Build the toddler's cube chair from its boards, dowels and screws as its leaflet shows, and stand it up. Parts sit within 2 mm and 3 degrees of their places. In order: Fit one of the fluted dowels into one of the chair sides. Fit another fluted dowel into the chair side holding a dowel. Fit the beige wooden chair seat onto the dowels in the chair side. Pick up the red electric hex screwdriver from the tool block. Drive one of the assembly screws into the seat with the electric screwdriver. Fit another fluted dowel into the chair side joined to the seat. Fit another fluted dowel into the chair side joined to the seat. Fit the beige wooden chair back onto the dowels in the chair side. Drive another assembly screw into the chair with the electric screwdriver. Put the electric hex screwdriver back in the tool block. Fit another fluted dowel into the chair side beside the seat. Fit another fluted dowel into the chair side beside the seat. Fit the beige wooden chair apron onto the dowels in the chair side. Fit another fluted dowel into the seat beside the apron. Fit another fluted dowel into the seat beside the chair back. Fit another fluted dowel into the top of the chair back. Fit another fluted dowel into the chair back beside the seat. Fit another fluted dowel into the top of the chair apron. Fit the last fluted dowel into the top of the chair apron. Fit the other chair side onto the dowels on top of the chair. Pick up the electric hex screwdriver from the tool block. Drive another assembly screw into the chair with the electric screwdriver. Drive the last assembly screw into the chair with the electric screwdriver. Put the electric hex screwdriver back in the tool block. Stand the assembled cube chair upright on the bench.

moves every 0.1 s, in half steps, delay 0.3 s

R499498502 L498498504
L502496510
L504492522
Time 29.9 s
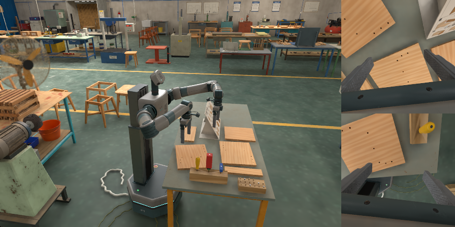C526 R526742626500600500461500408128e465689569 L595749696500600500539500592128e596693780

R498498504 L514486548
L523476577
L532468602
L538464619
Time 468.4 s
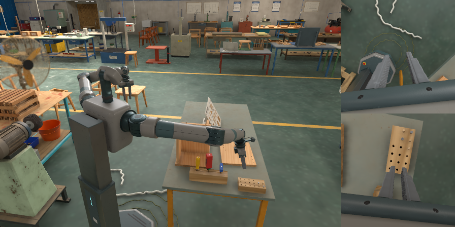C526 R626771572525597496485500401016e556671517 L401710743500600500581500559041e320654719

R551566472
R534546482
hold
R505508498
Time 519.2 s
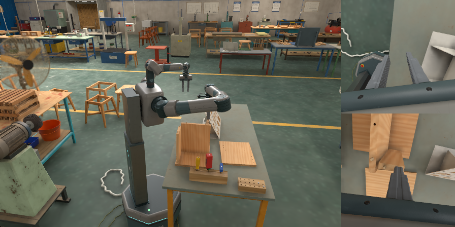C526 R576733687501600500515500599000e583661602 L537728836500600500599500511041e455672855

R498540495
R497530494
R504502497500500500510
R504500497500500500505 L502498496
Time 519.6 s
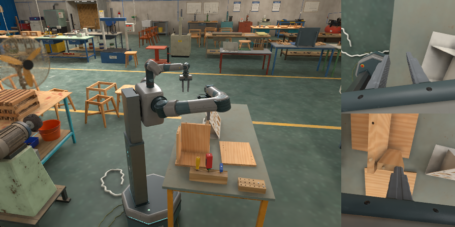C526 R577735687502600500515499599000e583661602 L537728836500600500599500511041e456672855

hold
hold
hold
hold
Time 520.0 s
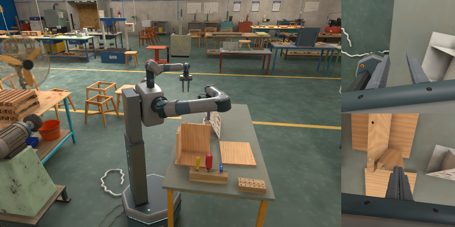C526 R577735687501600500515500599000e583661603 L538729836500600500599500511041e456672855

hold
hold
hold
R498494499
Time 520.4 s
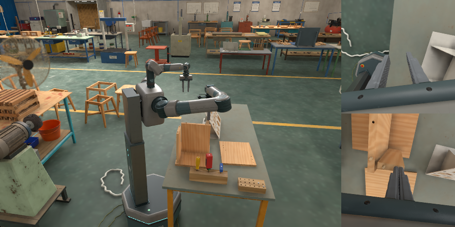C526 R577735687502600500515500599000e583661602 L538728836500600500599500511041e455672855

R498486499
R498472499
R499462497
R497464496
R499472497
R498482499
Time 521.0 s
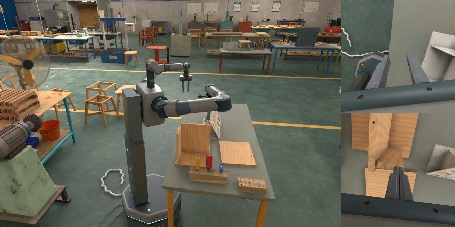C526 R577733687502600500515500599000e583660602 L538728836500600500599500511041e455672855

hold
hold
hold
hold
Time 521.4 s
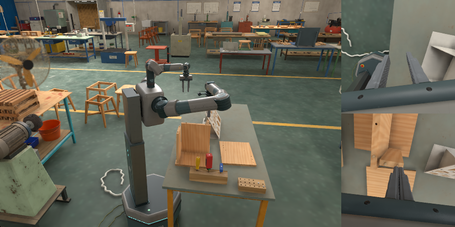C526 R577728687502600500515500599000e582658602 L538728836500600500599500511041e455672855

R497492496e500492500 L498490499e504492500
R497480496e500480500 L498478499e504480500
R497464496e500464500 L498462499e504464500
R497450496e500454500 L497448496e505454498
R499438497e500448500 L497438496e507448499
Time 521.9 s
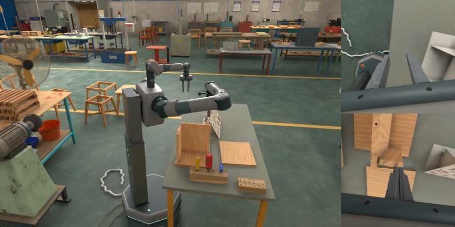C526 R577727687502600500515500599000e582657602 L538728836500600500599500511041e455672855

R499438497e499448502 L497436496e507446499
R498444499e501452503 L499444497e507450499
R498452499e501456503 L499452497e507454499
R498458499e502460501 L499458497e506458501
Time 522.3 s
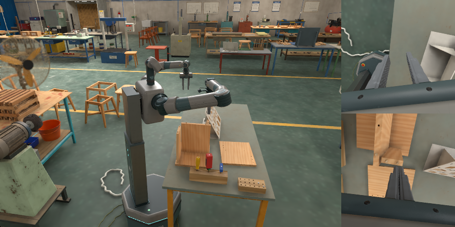C526 R577720687502600500515500599000e582650602 L538720836500600500599500511041e455665855

R499456497e502458501 L498454499e504456500
R497452496e502456501 L498450499e504454500
R497450496e502454501 L498448499e505452498
R497452496e502456501 L499452497e507454499
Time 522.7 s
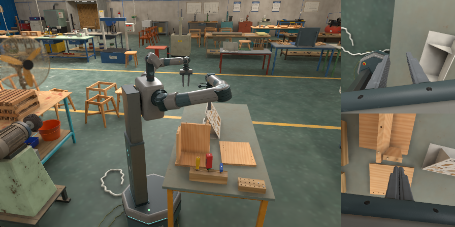C526 R577711687502600500515500599000e582642602 L538712836500600500599500511041e455656855

R499452497e502456501 L499452497e507454499
R499454497e502456501 L499452497e507454499
R498452499e501454503 L499450497e505452498
R498458499e502458501 L497456496e504456500
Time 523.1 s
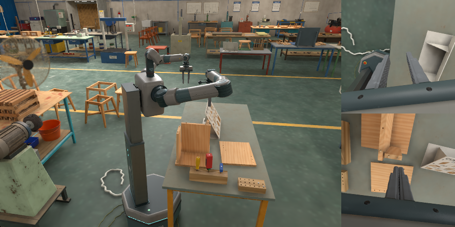C526 R577703687502600500515500599000e582634602 L538703836500600500599500511041e455648855

R498464499e504462502 L497464496e504460500
R499476497e504472502 L497476496e504470500
Re504486502
hold
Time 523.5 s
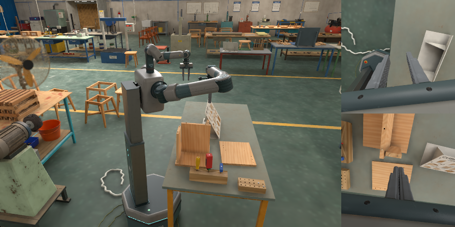C526 R577695687502600500515500599000e582626602 L538696836500600500599500511041e455640855

hold
hold
hold
B500500499
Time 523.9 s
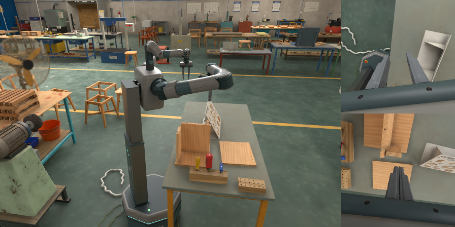C526 R577692687502600500515500599000e582622602 L538693836500600500599500511041e455637855

B503504491
B508510478
B514517463
L503502504 B518522451
B522527440
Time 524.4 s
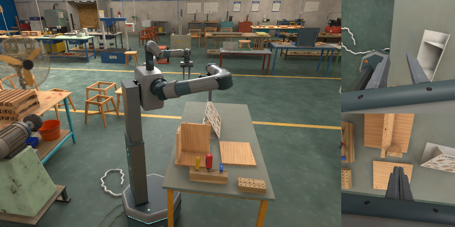C526 R577692685502600500517500599000e582622601 L540693835500600500600500509041e457637855

B526531432
B528533426
B528532425
B527531427
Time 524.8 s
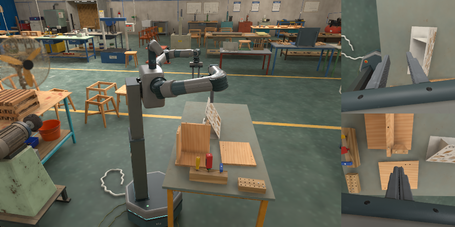C526 R580692678501600500532500595000e572622595 L567693832500600500600500494041e484637863

B525529432
R496498495 B522526440
B518522451
B513516464
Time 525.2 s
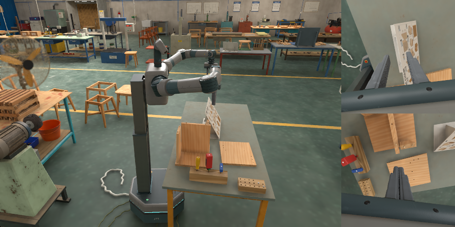C526 R582692666501600499551500586000e556622586 L602693819499600500596500473041e527637868

B508509478
hold
hold
hold
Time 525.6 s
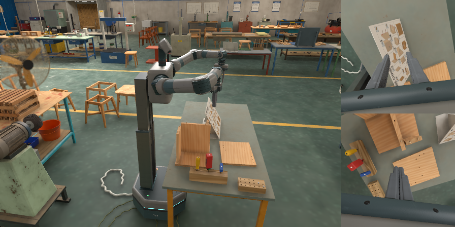C526 R582692659501600499562500578000e544622583 L621693808499600500592501460041e557636865

hold
hold
hold
hold
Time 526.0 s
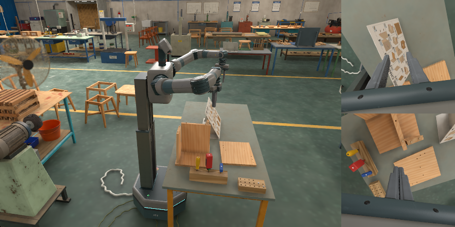C526 R581692658502600499563500578000e542622582 L621693807500600500591500459041e560636865

hold
hold
R500508496500498500540 L497506489500500500540
R510522494503496499540 L500522478498498499540
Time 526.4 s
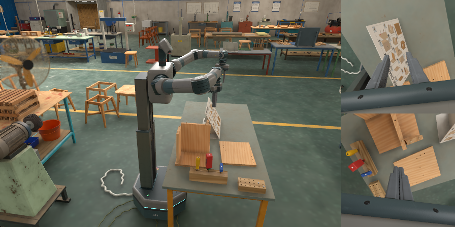C526 R581692659501600499563500578000e543622583 L622693807499600500591500460041e560637865

R523548490503492499540 L506546458497496501540
R534572486505488498540 L512568438495494502540
R543592482505486498500 L514584421493492501540
R550606478508484497500 L514596413493492501514
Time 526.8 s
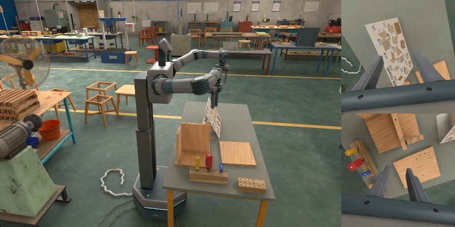C526 R582694658501600500562499579055e543623582 L622695805500600499592500460084e561637864

R550612477509482496500e506572489 L512600407493492501500
R550614477507482495500e505568491 L512602407492492503500
R552614478507482495500e508568497 L514602408490490502500e555540445
R552614478507482495500e509570500 L514602408490490502500
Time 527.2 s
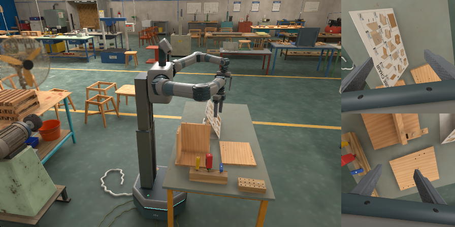C526 R590710655502600503555496584080e545633581 L625710792498600496593500464128e567641859

R554614478507480495500e510568503 L516602409491490500500
R555614477507480495500e512568508 L514602408491492500500e535534459
R554612478509482496500e516568513 L514602408491492500500e544560437
R554612478509482496500e516568517 L516600409491492500500e545564431
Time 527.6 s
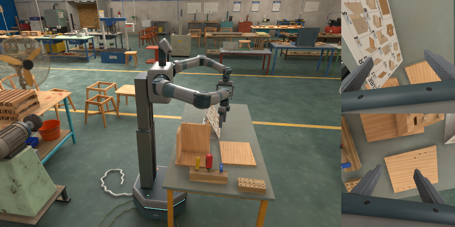C526 R599730651503600508545491589080e546645580 L628728777497600491595500470128e576648851

R554612478507482495500 L514602408492492503500
R554614478507482495500 L516602409491490500500
R554614478507482495500 L516602409491490500500
R553612480507482495500 L516602409491490500500
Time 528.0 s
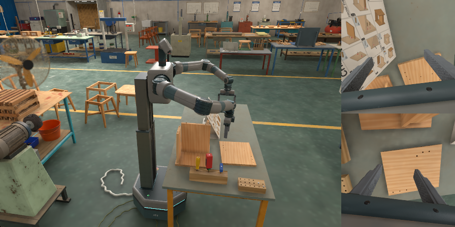C526 R609750648503599514535486593080e548656581 L630746761497599486597500474128e584657840

R553612480508482493500 L515602411491492500500
R553612480507482495500 L515602411491492500500
R553612480507482495500 L515602411491490500500
R551608484507482495500 L516600409491490500500
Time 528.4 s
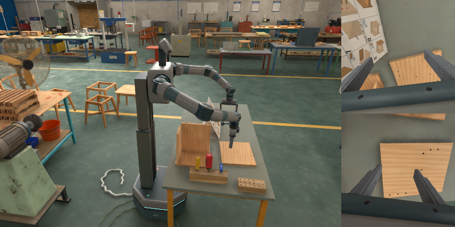C526 R618770644502598518524482595080e551668586 L633764745496598481598500480128e590669827

R538600488 L517600410491490500500
R523588494505492496500 L516600413491492500500
R510568498 L512596434494494499500
R503546499 L507588456496496498500
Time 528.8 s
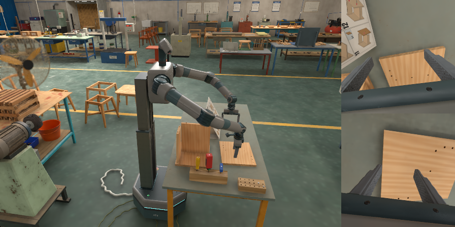C526 R627789640502597523513477596080e555682595 L636782730496597476599500485128e593682812

R500524500 L504570479
L501552494
R498500504498500499500 L500528500
hold
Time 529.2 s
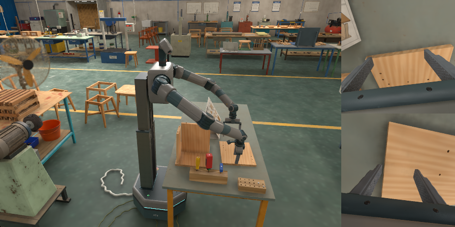C526 R629801639502597525511475596080e556692602 L638798718496596473599501488128e592694797

L499502502
hold
hold
hold
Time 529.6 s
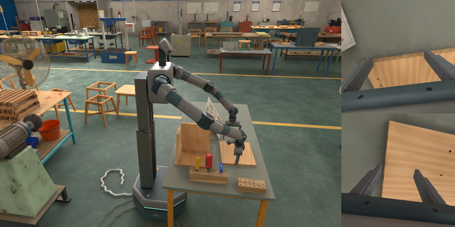C526 R629802640503597524510475596080e556693603 L638804718497596473599500488128e590699793

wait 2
R498496504 L498494504
R498494504
hold
L497498501
hold
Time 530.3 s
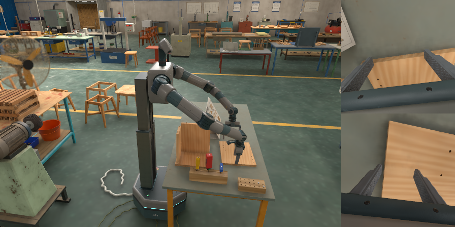C526 R629802640503597524510476596080e556693603 L638804718497596473599500488128e590699793

hold
Le508490488
Le515472483
Le523458478
Le523454473
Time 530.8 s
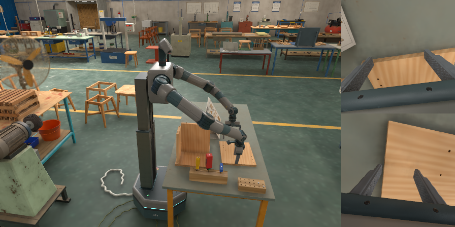C526 R630802640503597524510476596080e556693603 L638804718497596473599500488128e590699794

Le521454468
Le520456465
Le517458464
Le515462463
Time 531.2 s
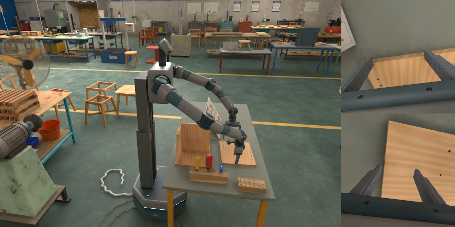C526 R630802640503597524510476596080e556693603 L638804718497596473599500488128e594693791

Le511464461
Le510466460
Le508472459
Le507478461
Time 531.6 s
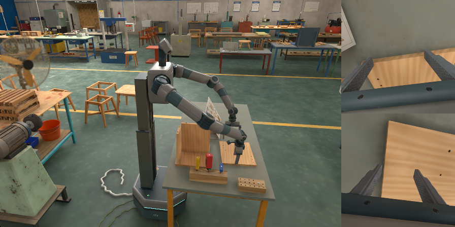C526 R630802640503597524510476596080e556693603 L638804718497596472599500489128e597684786

Le505478460
Le503480459
Le501484462
hold
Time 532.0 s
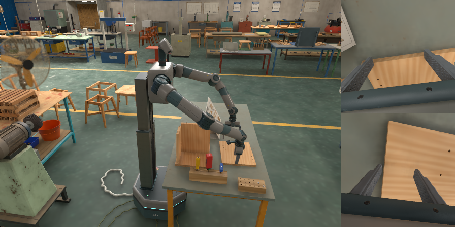C526 R630802640503597524510475596080e556693603 L638804718497596473599500489128e599678780

hold
hold
hold
R499504502 L498504504
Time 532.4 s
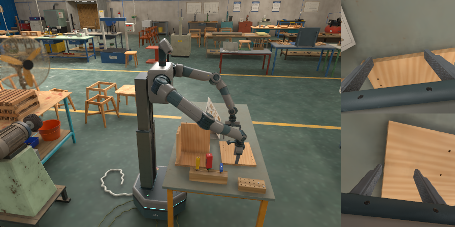C526 R630802640503597524510475596080e556693603 L638804718497596473599500489128e600673775

R499510502 L500510504
R498520504 L497520505
R497524501 L498526504e488546505
R497524501 L498526504e488548505
R496518503 L499522502500498500500e487546507
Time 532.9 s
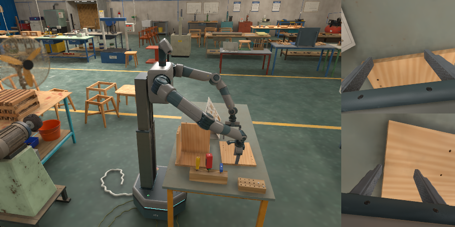C526 R630802640503597524510475596080e557693603 L638804718497596473599500488128e600674774

R499510511 L497512494
R500504518 L496504487
R500500522 L495500479
R500498522 L496498478e493520487
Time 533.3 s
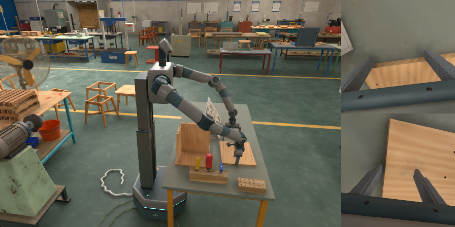C526 R630807640503597524511475596080e557696606 L639809718497596473599500489128e598680775

R500498522
R500496522
R500492522503500499500
R498484521500500500500
